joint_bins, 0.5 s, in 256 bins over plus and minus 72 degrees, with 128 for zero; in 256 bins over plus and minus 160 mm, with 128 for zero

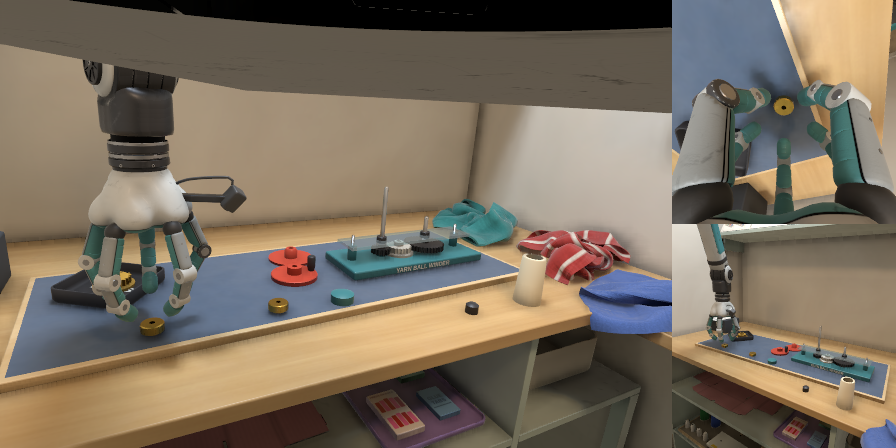R joints -43 53 101 0 26 -84, 441 354 63, 0 0 -100, -60 80 0, 57, tips 0 -36 146, 35 -11 147, 22 29 147, -22 30 147, -35 -11 147. Torso joints 861. Camera -28 181 289, 96 -8 -27, -7 -100 5

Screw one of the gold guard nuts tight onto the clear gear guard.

128 135 124 128 124 128 24 128 142 128 114 133 128 120 117 128 136 116 128 142 133 128 128
